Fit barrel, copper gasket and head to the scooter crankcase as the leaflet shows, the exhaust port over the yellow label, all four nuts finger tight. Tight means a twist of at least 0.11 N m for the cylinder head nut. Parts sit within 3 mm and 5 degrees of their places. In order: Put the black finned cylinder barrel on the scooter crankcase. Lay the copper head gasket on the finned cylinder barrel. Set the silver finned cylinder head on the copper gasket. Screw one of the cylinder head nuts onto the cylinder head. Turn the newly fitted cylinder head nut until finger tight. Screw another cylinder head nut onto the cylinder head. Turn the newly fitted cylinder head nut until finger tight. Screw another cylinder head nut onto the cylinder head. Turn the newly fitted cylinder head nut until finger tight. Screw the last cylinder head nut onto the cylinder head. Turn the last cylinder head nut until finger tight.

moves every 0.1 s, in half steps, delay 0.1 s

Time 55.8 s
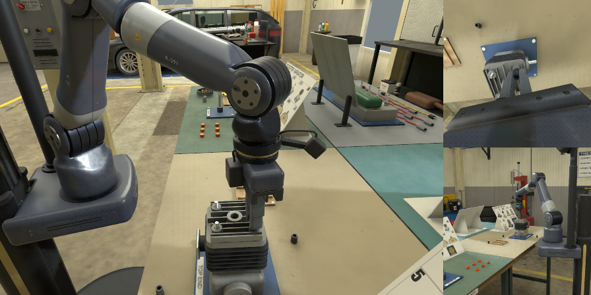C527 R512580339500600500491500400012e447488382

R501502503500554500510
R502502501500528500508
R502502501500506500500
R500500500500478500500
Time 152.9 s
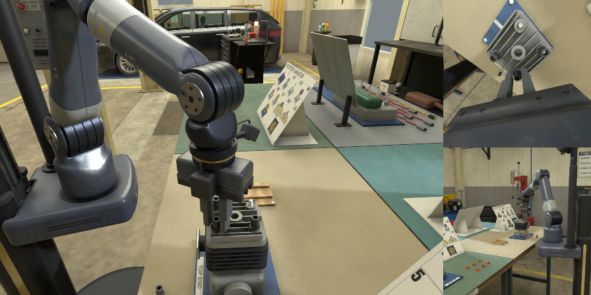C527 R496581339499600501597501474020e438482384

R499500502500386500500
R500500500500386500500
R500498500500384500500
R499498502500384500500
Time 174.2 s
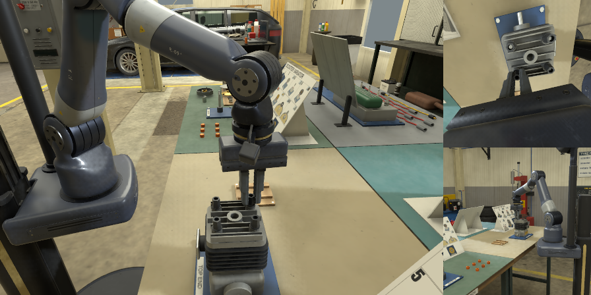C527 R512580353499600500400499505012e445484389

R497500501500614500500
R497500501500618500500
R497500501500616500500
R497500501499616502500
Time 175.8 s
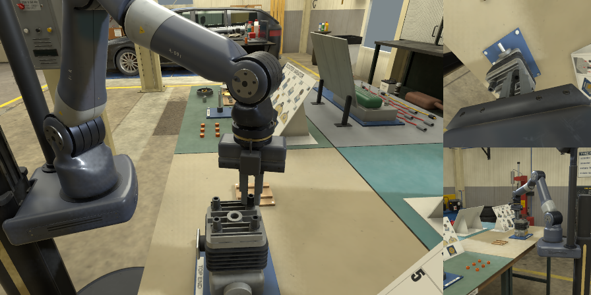C527 R512580353499600501587501450012e445485388

R499500502500616500500
R499500502500614500500
R499500502500616500500
R499500502498610499500
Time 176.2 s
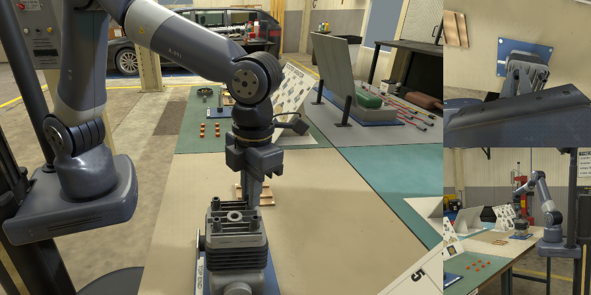C527 R512580353499600501528501404012e445485388

R499500502499584502500
R497500501500554500510
R497500501500526500508
R499500502500504500500
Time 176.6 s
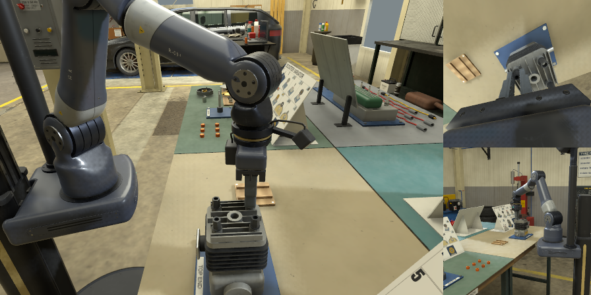C527 R512581353499600501483501401021e445484389

R500498500500478500500
R500498500500452500500
R498498499500422500500
R500500500500398500500
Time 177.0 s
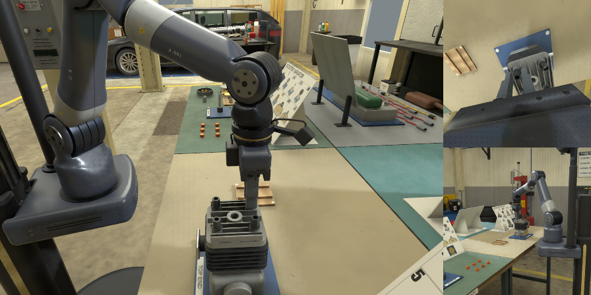C527 R512580353499600501528501404021e445485389

R500500500500388500500
R499500502502384501500
R497498501502386501500
R498498499501386498500
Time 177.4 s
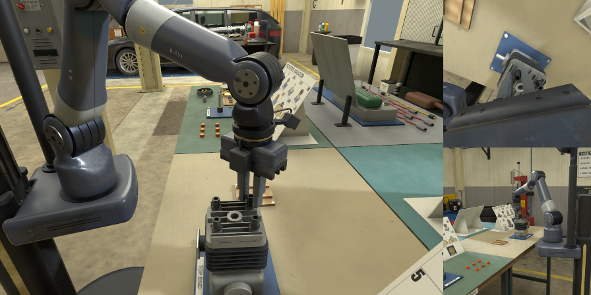C527 R512580353499600501592502460021e445485389

R498498499501386498500
R498500499502386501500
R500500500502384501500
R499500502500384500500
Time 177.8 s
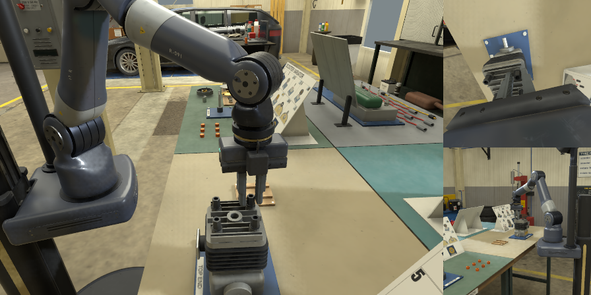C527 R512580353498600501594501535021e446485388

R497498501500386500500
R497498501500386500500
R500500500500386500500
R500500500502384501500
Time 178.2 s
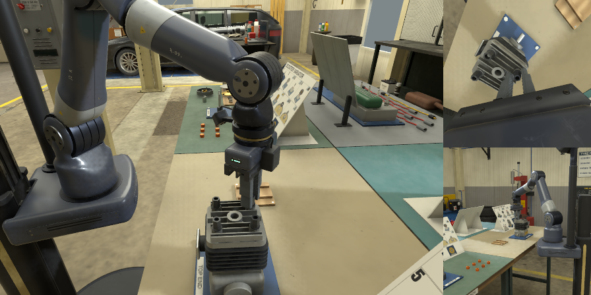C527 R512581353498600500523500597021e445485389

R498498499502386501500
R498498499500386500500
R499500502501384498500
R499500502500384500500
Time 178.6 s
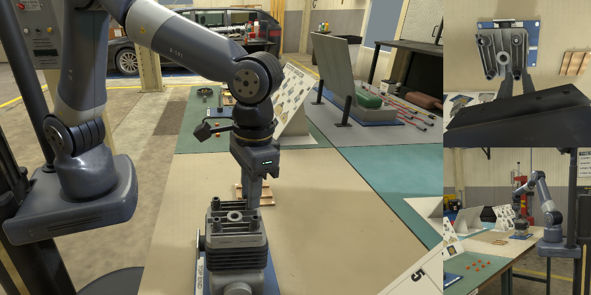C527 R512581353499600500440499580021e445485389

R498498499500384500500
R500498500500384500500
R500498500500386500500
R499500502502392501500
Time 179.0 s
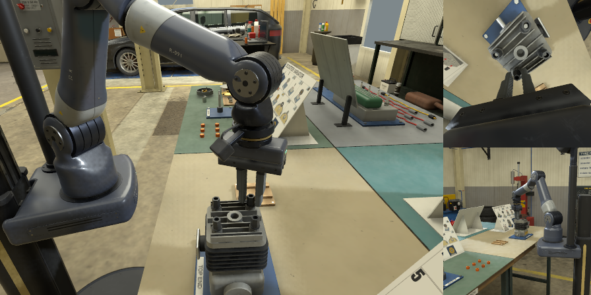C527 R512580353499600500401499517021e445484389

R497500501502410501500
R498500499501436498488
R498498499501464498500
R500498500500488500500
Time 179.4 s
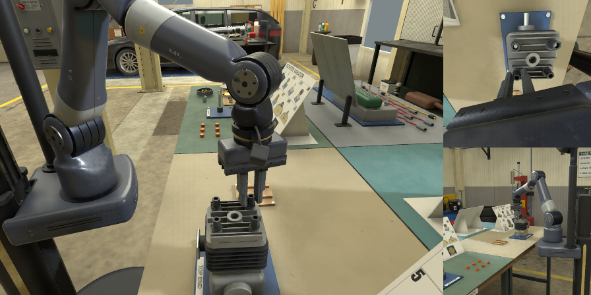C527 R512581353499600501406500466013e445485389

hold
hold
R497498501500500500500
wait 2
R497498501500528500500
R497498501500560500500
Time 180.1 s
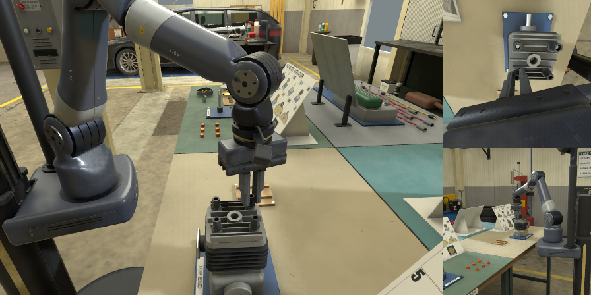C527 R512581353499600500404499473012e445484389

R497498501499588502500
R497498501499606502500
R497500501498614499500
R497500501497614501500
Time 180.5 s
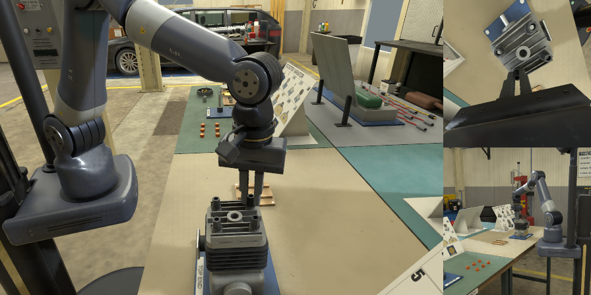C527 R512581353499600500417500556012e445484389

R497500501499616502500
R497500501500614500500
R497500501500614500500
R497500501500614500500
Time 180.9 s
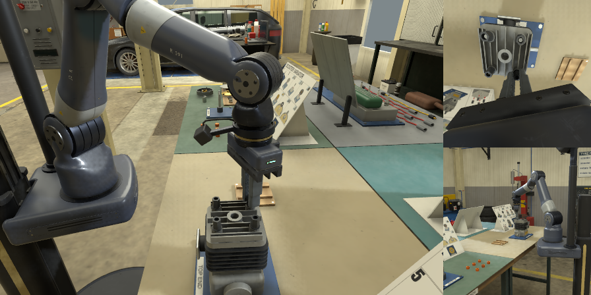C527 R512581353499600500478500598012e445485389

R497500501500616500500
R497500501500616500500
R497500501500616500500
R497500501500614500500
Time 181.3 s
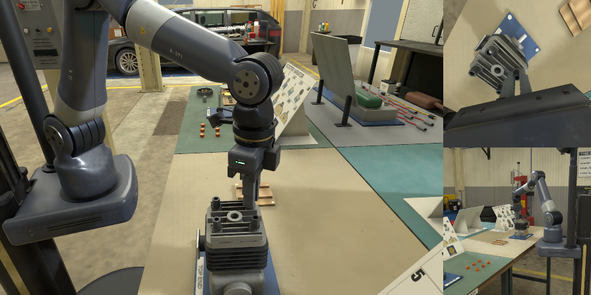C527 R512581353499600501570500571012e445485388

R497500501499614502500
R497500501499616502500
R497500501500616500500
R497500501498616499500
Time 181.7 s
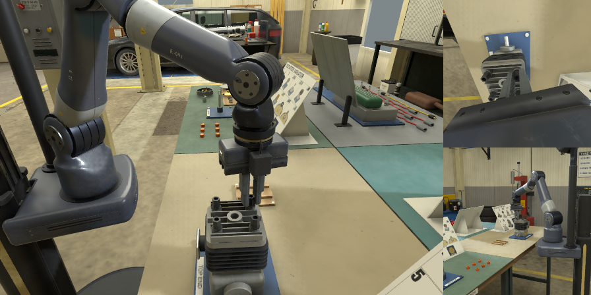C527 R512581353499600501600501491012e445485388

R497500501497614501500
R497500501500614500500
R499500502500616500500
R499500502500614500500
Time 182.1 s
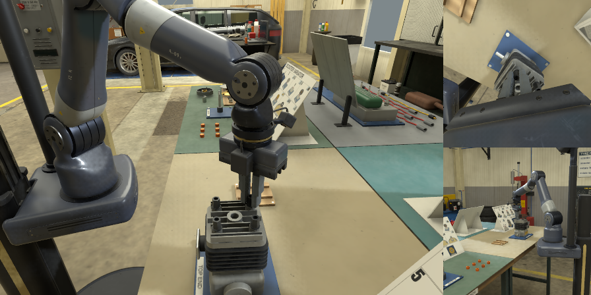C527 R512581353499600501566501425012e445485388

R499500502500614500500
R499500502500612500500
R497500501500584500500
R497500501500554500510
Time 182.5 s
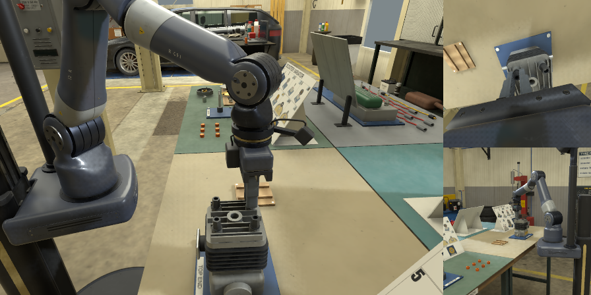C527 R512581353500600501494501400012e445485389

R497498501499526502508
R499498502499504502500
R500500500500478500500
R500500500501452498500
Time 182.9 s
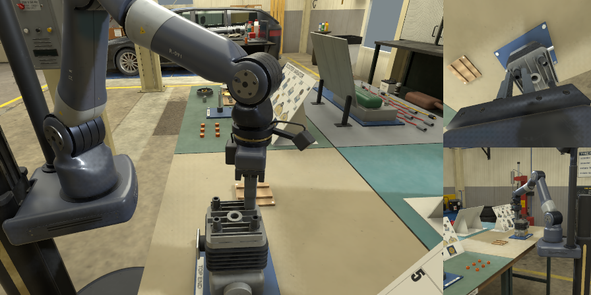C527 R512581353499600501495501400020e445485389

R498498499501422498500
R498498499500398500500
R499500502500386500500
R499500502500384500500
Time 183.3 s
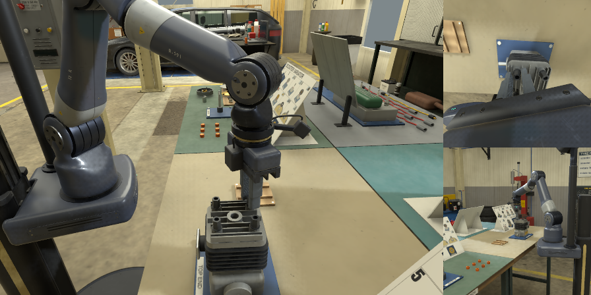C527 R512581353499600501566501425020e445485389

R498498499500384500500
R498498499502384501500
R500498500502386501500
R500500500500386500500
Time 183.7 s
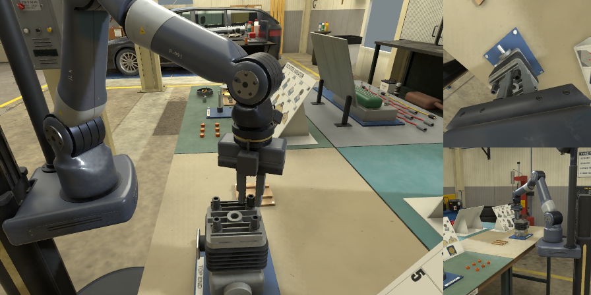C527 R512581353499600501600502491020e446485388

R497500501500386500500
R497500501502384501500
R500498500502384501500
R500498500503386499500
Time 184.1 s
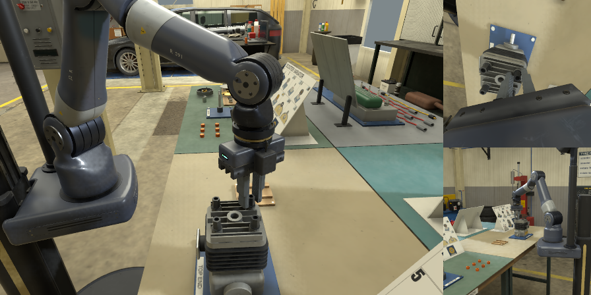C527 R512581353498600501571501571020e446485388

R497500501501384498500
R497500501500384500500
R500498500500384500500
R500498500500386500500
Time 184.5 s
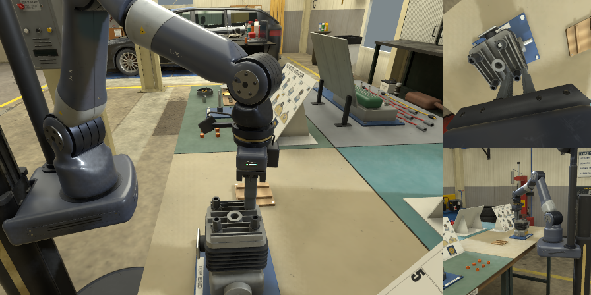C527 R512581353499600500490499600020e445485389

R498500499500386500500
R497500501500384500500
R500500500500386500500
R500498500500386500500
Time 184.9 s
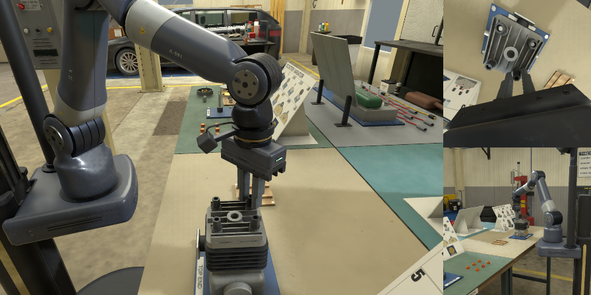C527 R512581353499600500418499557020e445485389

R500498500502384501500
R497498501502388501500
R497500501500412500500
R499500502501438498488
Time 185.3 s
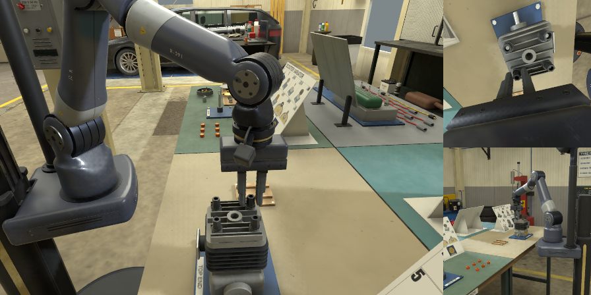C527 R512581353499600500403499476020e445485389

R500498500501464498500
R498498499500486500500
hold
hold
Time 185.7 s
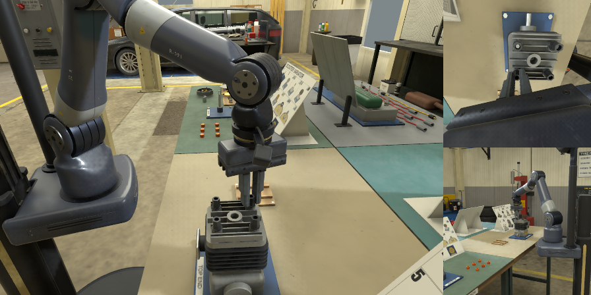C527 R512581353499600500406499465012e445485389

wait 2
R498498499500528500500
R498498499500562500500
R498498499498588499500
R498498499497604501500
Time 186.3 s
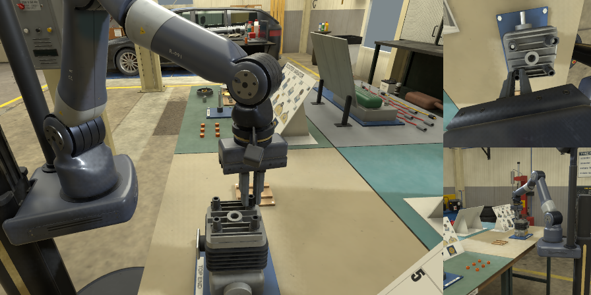C527 R512581353499600500400499506012e445485389

R498498499499612502500
R497498501500614500500
R497498501500614500500
R497498501500616500500
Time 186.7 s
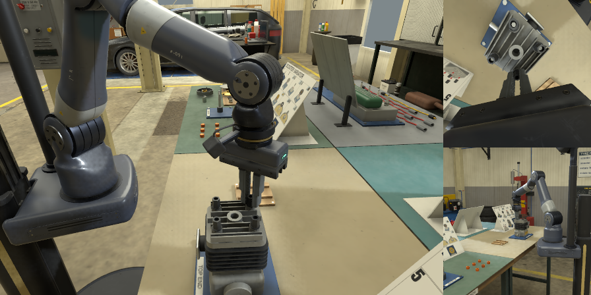C527 R512581353499600500439499580012e445485389

R497498501499616502500
R496498500499616502500
R497498501500614500500
R497498501500614500500
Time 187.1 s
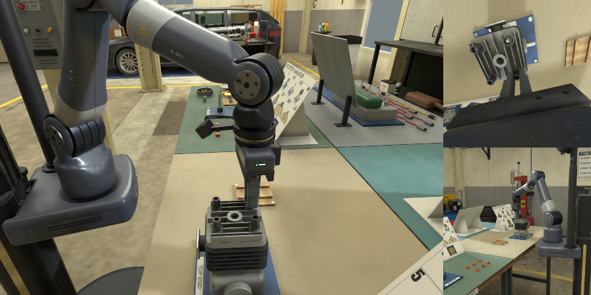C527 R512581353499600501523500597012e446485388

R497498501500616500500
R497498501499616502500
R496498503499616502500
R496500503498616499500
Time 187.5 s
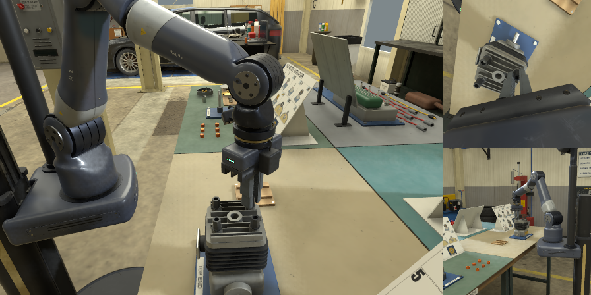C527 R512581353498600501589501545012e446485388

R496500503498616499500
R496500503500614500500
R497500501500614500500
R499500502500614500500
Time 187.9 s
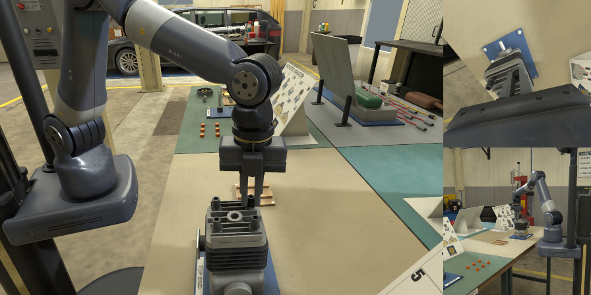C527 R512581353499600501596501471012e445485388

R499500502500616500500
R499500502500616500500
R499500502500618500500
R499500502500610500500
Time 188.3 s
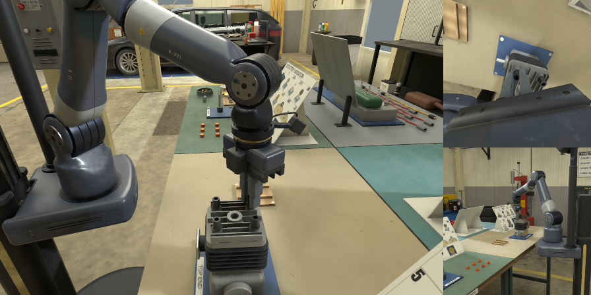C527 R512581353500600501529501404012e445485388

R499500502500584500500
R499498502500554500510
R499498502500528500508
R499498502500506500500
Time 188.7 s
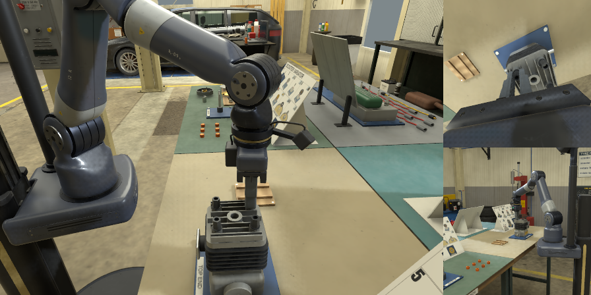C527 R512581353500600501484501401018e445485389

R498500499500478500500
R498500499500450500500
R498500499500420500500
R500498500500398500500
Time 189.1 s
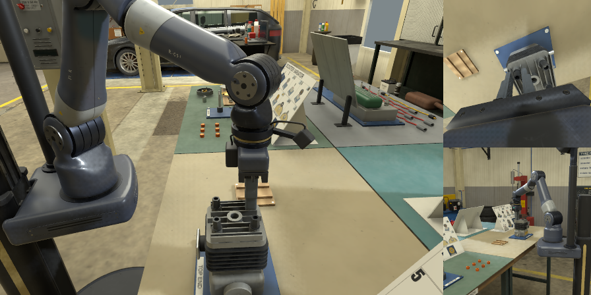C527 R512581353500600501509501400020e445485388

R500498500500388500500
R497500501500386500500
R497500501500386500500
R500498500502384501500
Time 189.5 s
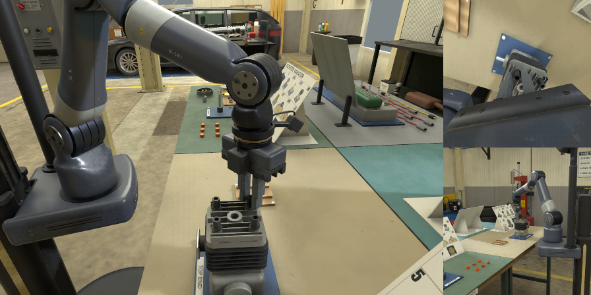C527 R512581353499600501581501441020e445485389

R500498500502384501500
R498500499500386500500
R497500501500386500500
R499498502502386501500
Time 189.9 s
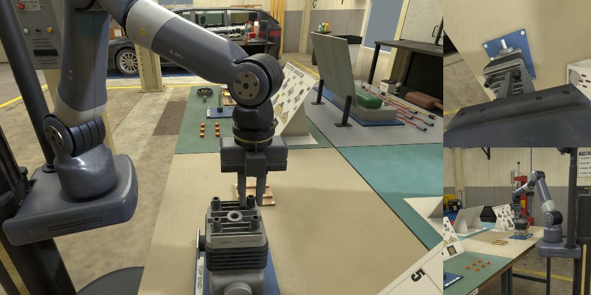C527 R512581353498600500594501535020e446485388

R500498500502386501500
R498500499501386498500
R497500501501386498500
R497498501500386500500
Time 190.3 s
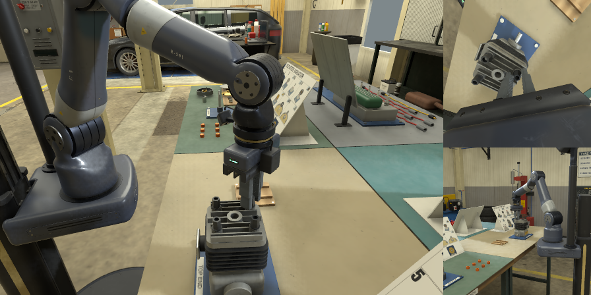C527 R512581353499600501534500594020e445485389

R500498500500386500500
R500500500500386500500
R500500500500386500500
R499498502502386501500
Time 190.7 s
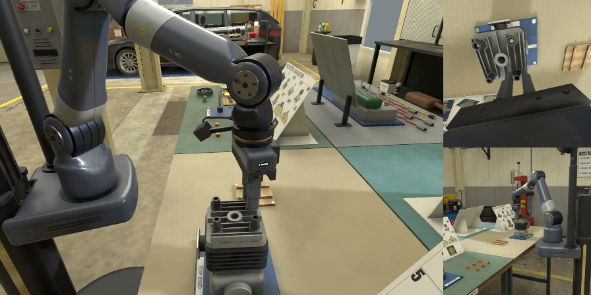C527 R512581353499600500460500592020e445485389

R498498499502384501500
R498500499500386500500
R500500500500384500500
R499498502500390500500
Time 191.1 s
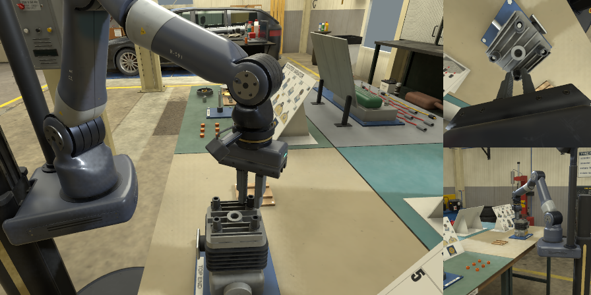C527 R512581353499600500404499527020e446485389

R497498501501410498500
R498498499501438498479
R500500500500466500500
R499500502500486500500
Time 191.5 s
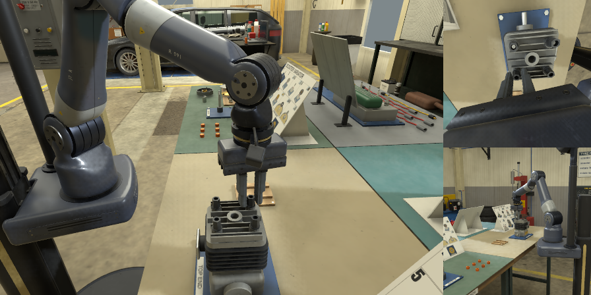C527 R512581353499600500405500468013e445485389

R497500501500496500500
hold
hold
R497500501500530500500
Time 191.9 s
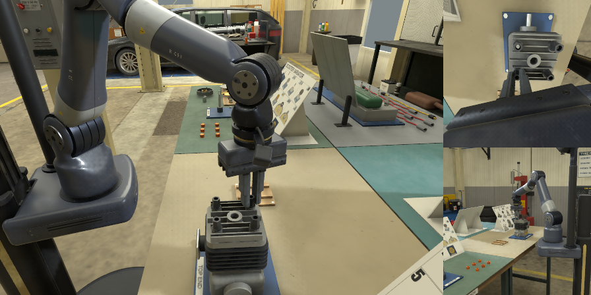C527 R512581353499600500406499465012e445485389

R497500501500562500500
R497500501500588500500
R497500501500606500500
R497500501499618502500
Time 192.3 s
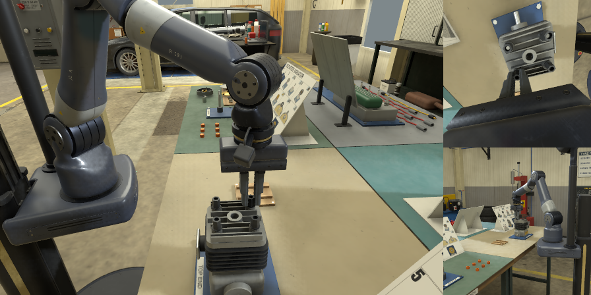C527 R512581353499600500404499526012e445485389

R497500501499618502500
R497500501499616502500
R497500501499616502500
R497500501499616502500
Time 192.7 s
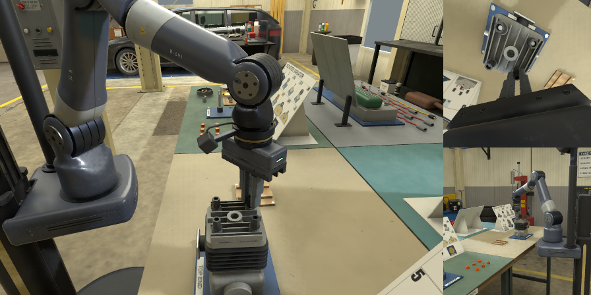C527 R512581353499600500460499592012e446485388

R497500501499618502500
R497500501499616502500
R497500501499616502500
R497500501499616502500
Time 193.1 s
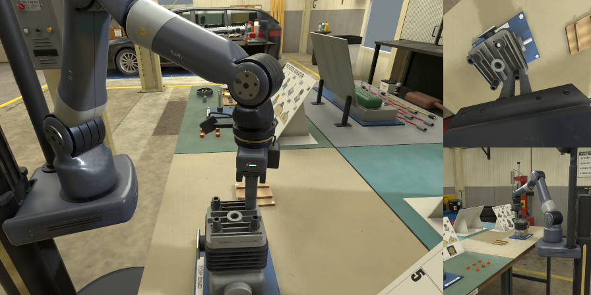C527 R512581353499600501545500589012e446485388

R497500501499618502500
R497500501499618502500
R497500501500614500500
R497500501497602501500
